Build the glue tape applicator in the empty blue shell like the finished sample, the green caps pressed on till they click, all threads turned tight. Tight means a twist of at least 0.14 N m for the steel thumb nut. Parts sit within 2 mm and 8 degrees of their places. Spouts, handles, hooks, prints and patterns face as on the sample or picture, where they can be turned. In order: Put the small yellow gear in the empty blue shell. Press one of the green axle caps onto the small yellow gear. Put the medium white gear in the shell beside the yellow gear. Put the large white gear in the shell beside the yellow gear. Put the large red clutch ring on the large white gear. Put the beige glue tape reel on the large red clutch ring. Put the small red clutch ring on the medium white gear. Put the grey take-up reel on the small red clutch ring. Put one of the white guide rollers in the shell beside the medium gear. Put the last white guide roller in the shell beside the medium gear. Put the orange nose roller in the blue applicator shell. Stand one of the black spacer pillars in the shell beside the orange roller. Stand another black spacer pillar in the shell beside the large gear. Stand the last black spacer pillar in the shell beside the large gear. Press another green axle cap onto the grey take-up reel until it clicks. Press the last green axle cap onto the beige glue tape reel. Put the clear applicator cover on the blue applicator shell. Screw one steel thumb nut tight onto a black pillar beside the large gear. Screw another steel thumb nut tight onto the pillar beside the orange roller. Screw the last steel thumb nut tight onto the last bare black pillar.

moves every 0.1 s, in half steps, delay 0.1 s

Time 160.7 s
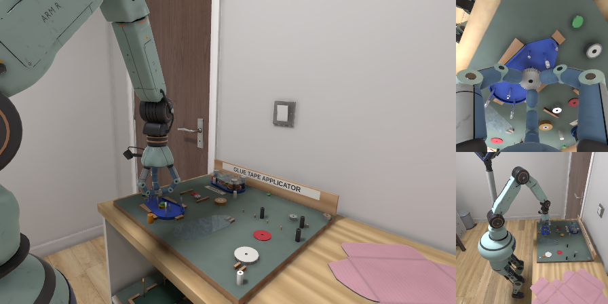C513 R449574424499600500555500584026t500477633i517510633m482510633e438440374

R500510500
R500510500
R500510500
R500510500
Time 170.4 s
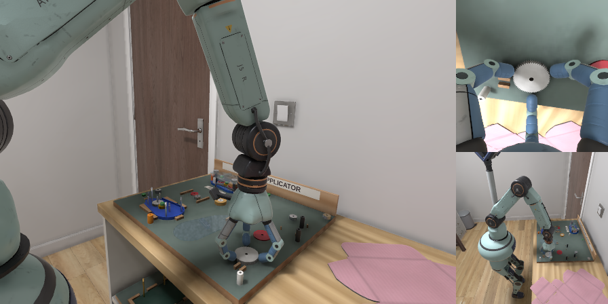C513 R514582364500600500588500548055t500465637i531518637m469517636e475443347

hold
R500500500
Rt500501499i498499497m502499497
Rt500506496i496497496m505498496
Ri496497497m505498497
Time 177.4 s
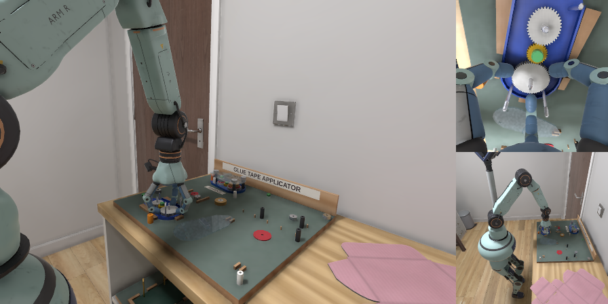C513 R461581411500600499588500548053t500464636i531516636m471515634e447442373

R500498500i500502501
R500492500
R500476500m499502501
R500456500
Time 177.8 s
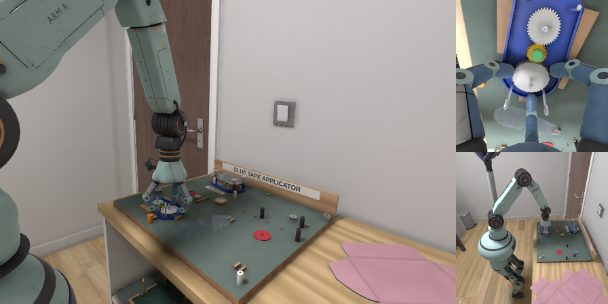C513 R461579412500600500588500548055t500465637i531518637m470517636e446441372

R502430499
R515418494
R550436480
R581466468
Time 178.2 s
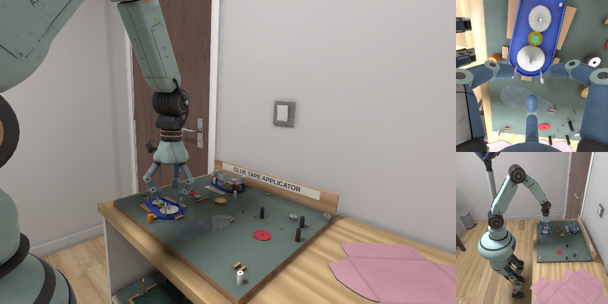C513 R464565410500600500588500548055t500465637i531518637m470518636e443434364

R597488463500500500500
R603498461
R602502459500500500500
R602500459
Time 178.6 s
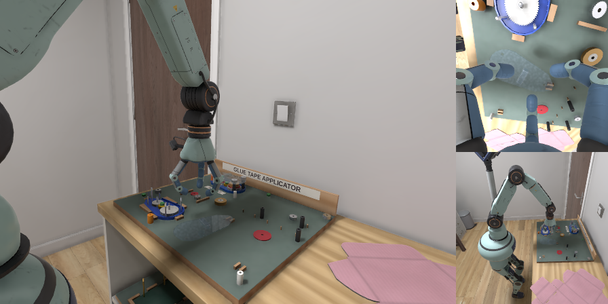C513 R488562401499600500588501548055t500465637i531518637m470518636e453433357

R603500458
R603500458
R600500460
R599506462
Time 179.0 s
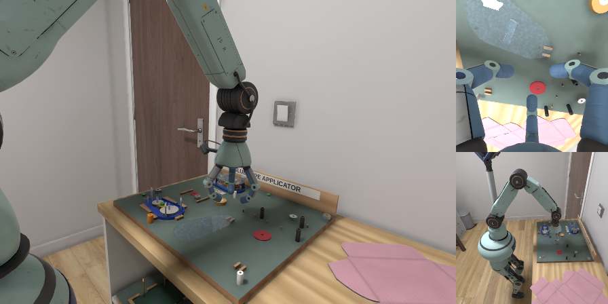C513 R510562391499600500588501548055t500465637i531518637m470518636e463437354

R588522467
R570540473
R541558485
R515564494
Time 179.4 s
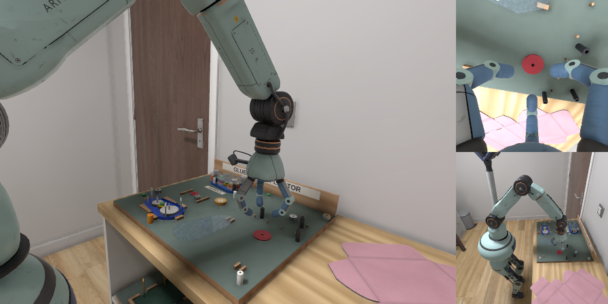C513 R525570385499600500588501548055t500465637i531518637m470518636e474445354

R503556498
R500540500502500499500
R500522500
hold
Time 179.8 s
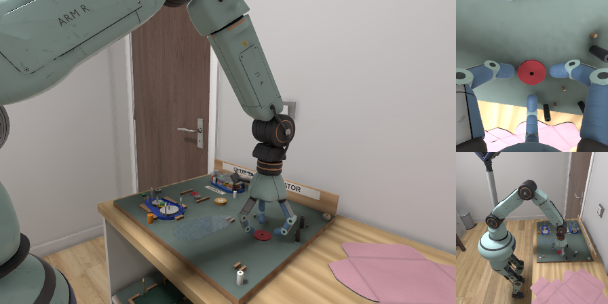C513 R526579385500600500588500548055t500465637i531518637m470518636e478450356

hold
R498508501t500501499i498499497m502499497
R497518502t500502498i499499499m501499499
R498520501t500504498i495497499m505497499
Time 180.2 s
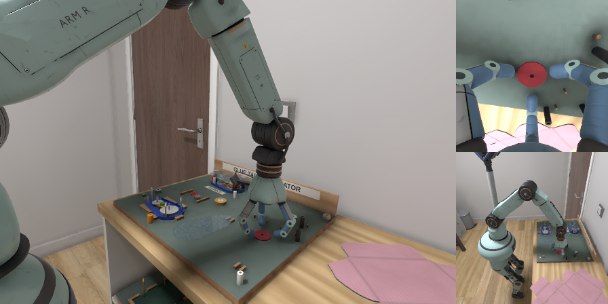C513 R525581385500600500588500548053t500466636i530517635m471517635e478451356

R500518500t500501499i499500500m501499500
Rt500502500i495498498m504497498
Rt500504499i493496497m507496496
Rt500505498i492495496m508496496
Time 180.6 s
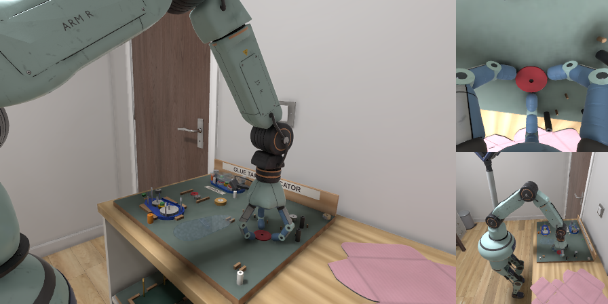C513 R525583385500600500588500548043t500469634i525515633m475514633e479452357

Rt500504497i496497496m504498497
Rt500496500i506504501m494504502
Rt500497501i499500500m500500501
R500502500t500501500i494497499m505497499
